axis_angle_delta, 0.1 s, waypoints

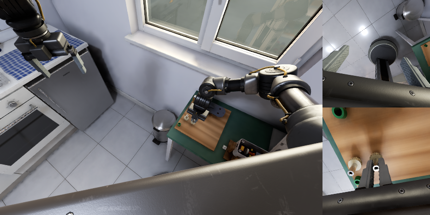R 471 -287 57, 0 0 -100, -70 -72 0, 11. L 531 252 481, 0 0 -100, 0 -100 0, 110. Base. Camera 119 -13 799, 54 -10 -84, -18 -98 0

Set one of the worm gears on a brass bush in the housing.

right position: 0.0 0.0 3.9; rotation: 0.08 -0.98 -0.18 0.1; gripper: 0.0
left position: 0.0 0.1 -0.1
base: 0.0 0.0 0.0
